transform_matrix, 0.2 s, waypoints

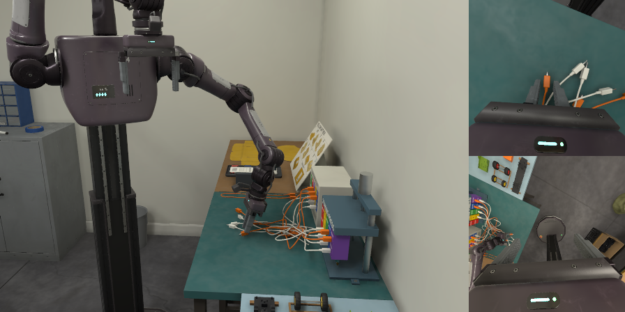R 442 36 592, 0 0 -100, 0 -100 0, 110. L 239 418 33, -8 -27 -96, -96 28 0, 26. Base. Camera 1366 -211 706, -85 44 -29, 45 89 0
right matrix: 1.000 0.000 -0.002 0.442 0.000 -1.000 -0.002 0.036 -0.002 0.002 -1.000 0.592; gripper: 0.110
left matrix: -0.272 -0.959 -0.079 0.239 -0.921 0.283 -0.266 0.418 0.278 0.000 -0.961 0.033; gripper: 0.026
base: 0.000 0.000 0.000

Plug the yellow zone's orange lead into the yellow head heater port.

right matrix: 1.000 0.000 -0.001 0.443 0.000 -1.000 -0.001 0.036 -0.001 0.001 -1.000 0.591
left matrix: -0.275 -0.958 -0.080 0.237 -0.920 0.287 -0.266 0.413 0.277 0.001 -0.961 0.020
